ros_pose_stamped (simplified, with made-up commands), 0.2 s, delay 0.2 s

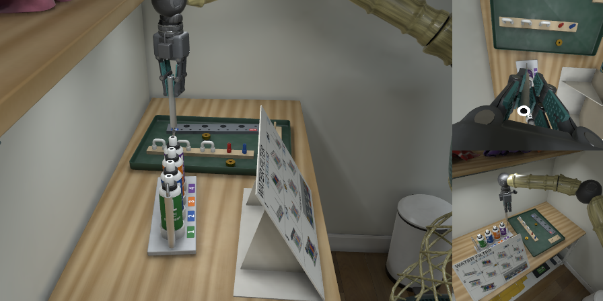R 927 -155 1098, 0 0 -100, -94 34 0, 17. Base. Camera 815 1047 1557, -2 -88 -48, -100 2 0
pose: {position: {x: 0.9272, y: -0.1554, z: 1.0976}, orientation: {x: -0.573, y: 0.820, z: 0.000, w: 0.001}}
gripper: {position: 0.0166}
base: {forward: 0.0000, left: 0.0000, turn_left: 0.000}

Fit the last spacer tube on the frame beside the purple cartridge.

pose: {position: {x: 0.9280, y: -0.1547, z: 1.0671}, orientation: {x: -0.576, y: 0.817, z: 0.000, w: 0.001}}
gripper: {position: 0.0001}
base: {forward: -0.0002, left: 0.0000, turn_left: 0.000}
